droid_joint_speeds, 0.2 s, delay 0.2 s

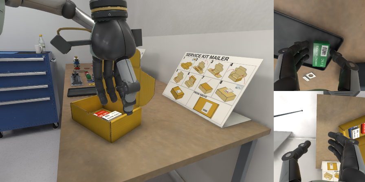R joints 111 79 -111 138 -83 -3 56, 370 -343 199, 11 1 -99, -5 100 0, 49, tips 0 -34 145, 23 32 146, 0 33 147, -23 33 147. L joints 90 37 -124 73 -57 10 -42, 589 326 27, -1 -1 -100, 99 15 -1, 59, tips 0 39 145, 23 -37 146, 0 -37 146, -23 -37 146. Torso joints 785. Base. Camera 264 -607 310, 46 83 -31, 88 -47 3

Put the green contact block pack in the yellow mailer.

[0.00, 0.00, 0.00, 0.00, 0.00, 0.00, 0.00, 0.61, 0.000, 0.000, 0.000, 0.000, 0.000, 0.000, 0.000, 0.000, 0.000, 0.000, 0.000, 0.000, 0.00, 0.00, 0.00, 0.00, 0.00, 0.00, 0.00, 0.62, 0.000, -0.043, 0.000, 0.000, 0.034, 0.000, 0.000, 0.038, 0.000, 0.000, 0.035, 0.000, 0.000, 0.000, 0.000, 0.00]
